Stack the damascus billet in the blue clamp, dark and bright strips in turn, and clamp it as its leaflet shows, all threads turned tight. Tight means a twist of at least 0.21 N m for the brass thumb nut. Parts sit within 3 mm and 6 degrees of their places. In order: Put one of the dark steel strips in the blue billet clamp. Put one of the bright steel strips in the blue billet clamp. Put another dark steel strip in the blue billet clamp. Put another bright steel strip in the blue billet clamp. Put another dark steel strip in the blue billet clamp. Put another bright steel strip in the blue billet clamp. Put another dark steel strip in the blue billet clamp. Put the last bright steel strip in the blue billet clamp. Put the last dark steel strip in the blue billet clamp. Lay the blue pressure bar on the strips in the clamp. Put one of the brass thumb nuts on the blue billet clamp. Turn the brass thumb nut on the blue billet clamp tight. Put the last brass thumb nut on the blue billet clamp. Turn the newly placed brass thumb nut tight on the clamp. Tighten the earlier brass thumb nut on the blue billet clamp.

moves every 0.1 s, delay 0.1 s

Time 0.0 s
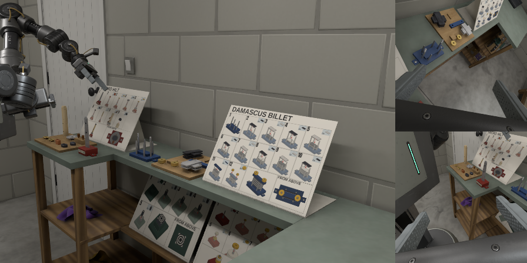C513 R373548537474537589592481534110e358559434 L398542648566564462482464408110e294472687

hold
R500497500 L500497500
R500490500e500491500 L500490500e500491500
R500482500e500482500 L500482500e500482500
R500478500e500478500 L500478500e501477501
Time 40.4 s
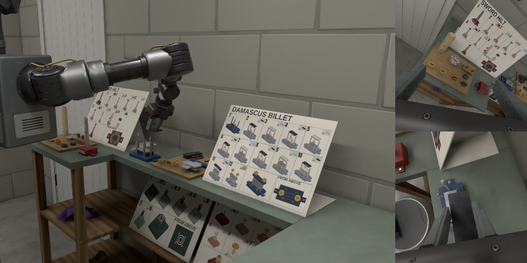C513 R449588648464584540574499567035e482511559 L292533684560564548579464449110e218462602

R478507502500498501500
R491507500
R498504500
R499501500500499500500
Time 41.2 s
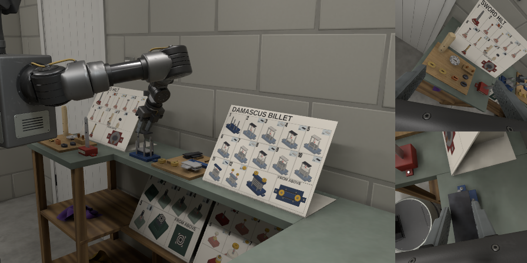C513 R441591649462584539572500569035e481513563 L292533684560564548579464449110e218462602

R501506500501500501500
R500509500
R500514500
R500519500
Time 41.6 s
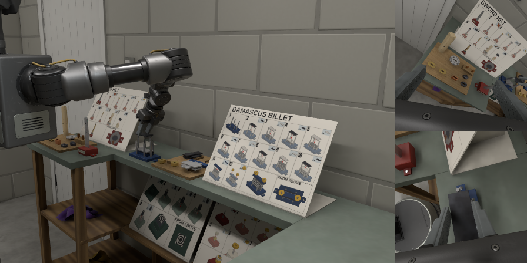C513 R441595649462583540572500569035e481516563 L292533684560564548579464449110e218462602

R501523500
R500525499
R500524499
R501520500
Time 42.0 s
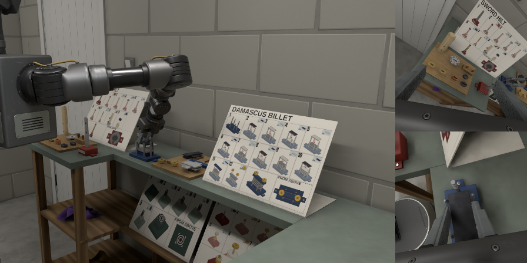C513 R441605649462583540572500569035e481523565 L292533684560564548579464449110e218462602

R500514500
R500508500
R500503500
hold
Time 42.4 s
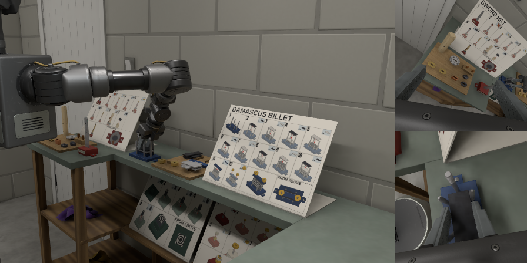C513 R441609649461583540572500569035e481525565 L292533684560564548579464449110e218462602

hold
R500501500499500499512
hold
R500501500500500500500
hold
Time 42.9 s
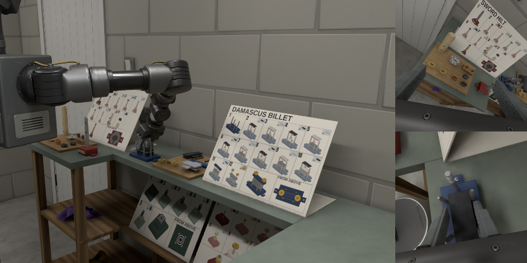C513 R441609649462584540572500569047e481525566 L292533684560564548579464449110e218462602

hold
hold
R500492500e500491499
R500483500
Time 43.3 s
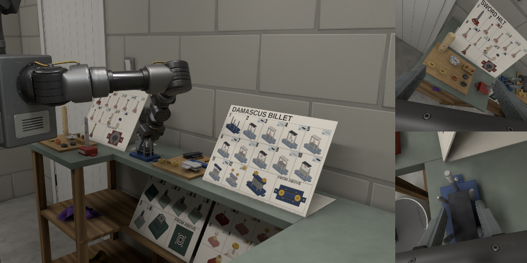C513 R441609649462583540572500569047e481525565 L292533684560564548579464449110e218462602

R500469499
R501460498
R507461492498500498500
R515468484496500497500
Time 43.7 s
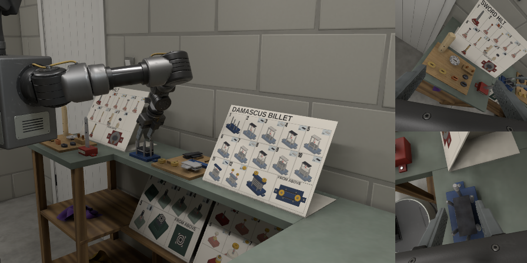C513 R442596649462583540572500569047e481518563 L292533684560564548579464449110e219463602

R527480474494500495500
R536492465493500493500
R540500460491500492500e504484477
R541504459491500492500e502485481
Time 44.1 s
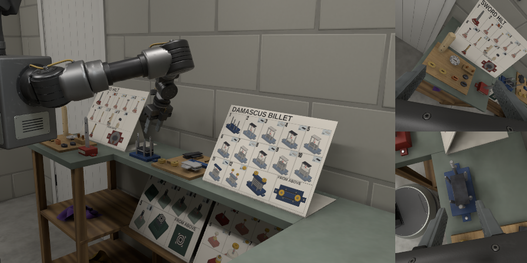C513 R454589637469589533572499569047e482509555 L292533684560564548579464449110e219463602

R542508458491500491500
R542510458490500491500
R543510458490500491500e503500483
R543510458491500492500e504505484
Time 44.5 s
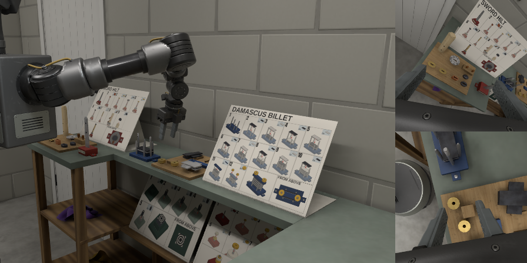C513 R473592618482597519572500569047e484505545 L292533684560564548579464449110e218462602

R543510457491500492500e505509483
R541511459491500491500e504509486
R535515465491500491500
R527518473491500492500
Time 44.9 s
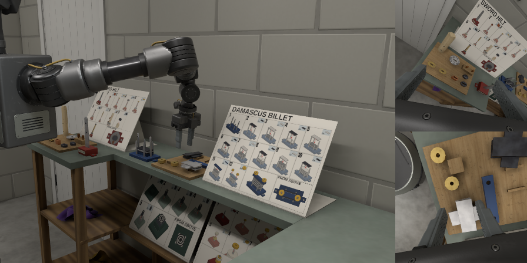C513 R489596602492599509572499569047e485507539 L292533684560564548579464449110e218462602

R516517484493500494500
R507514494495500496500
R502508499498500497500
hold
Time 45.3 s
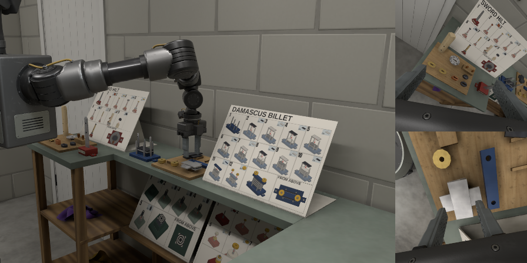C513 R495602597500600500572500569047e486510541 L292533684560564548579464449110e218462602

R500500499
hold
R500501500
R500505500500501500500
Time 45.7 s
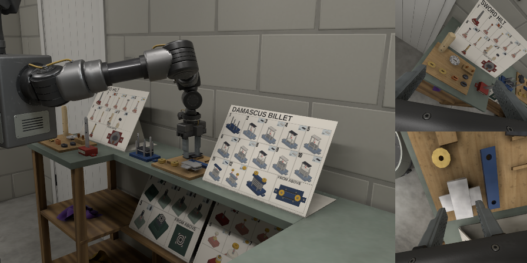C513 R495603597501600500572499569047e486510541 L292533684560564548579464449110e218462602

R500510500499502500500
R501516500499502501500
R500519501500502501500
R500516500
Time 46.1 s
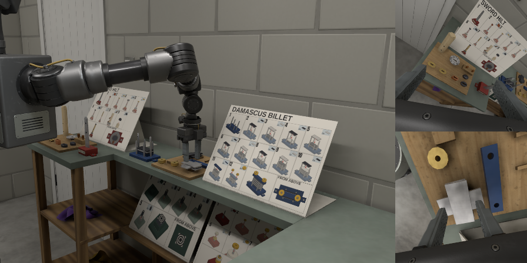C513 R495608597500600499574501567047e486512542 L292533684560564548579464449110e218462602

R500509500
R500504500
hold
hold
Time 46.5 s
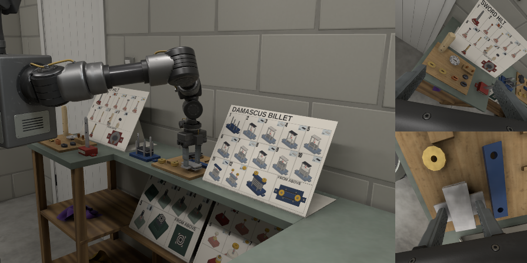C513 R495611597500600500574500567047e486515543 L292533684560564548579464449110e218462602

L500500500
R500500500500500500460
R500500500500500500460
R500500500500500500460
R500500500500500500461
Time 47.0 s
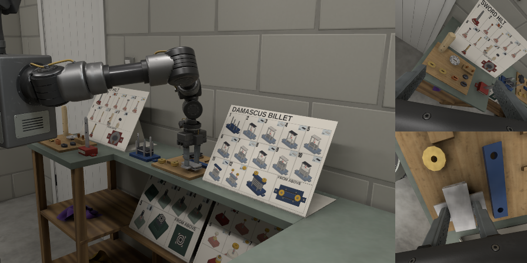C513 R495611597500600500574500567036e486515543 L292533684560564548579464449110e218462602

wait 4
R500496500
R500490499
R498481501
R494474505
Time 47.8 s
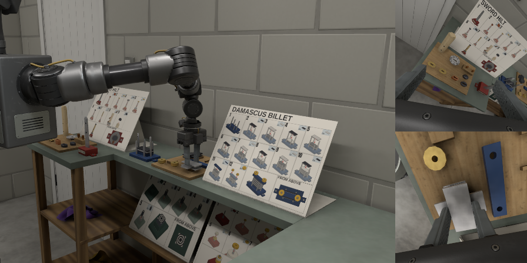C513 R495609597500600500574500567035e486513542 L292533684560564548579464449110e218462602

R485472514
R477474523500499500500
R470480531
R465484535e489486534
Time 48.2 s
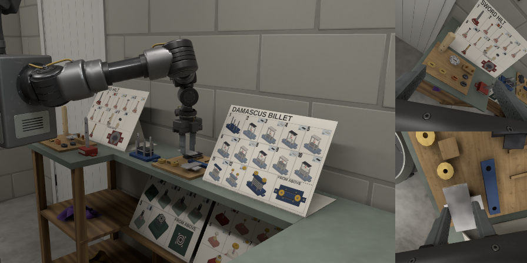C513 R488598604500600500574500567035e484507548 L292533684560564548579464449110e218462602

R463487536
R462487537500499500500 L500500500
R462488537
R462488538
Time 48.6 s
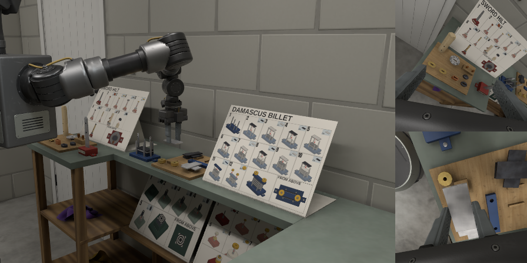C513 R474593617500600500574500568035e480503560 L292533684560564548579464449110e218462602

R462492538500499500500
R461495538
R461497538
R463498537501499500500
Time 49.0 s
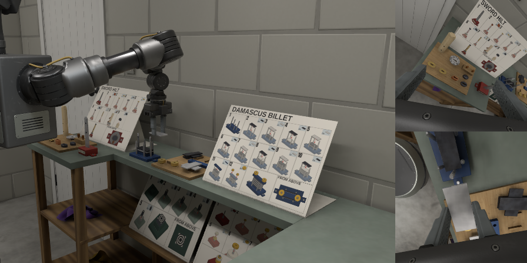C513 R458589633500600499573500568035e471501577 L292533684560564548579464449110e218462602

R469503531
R477506523e481501523
R487507512e489502513
R495506505
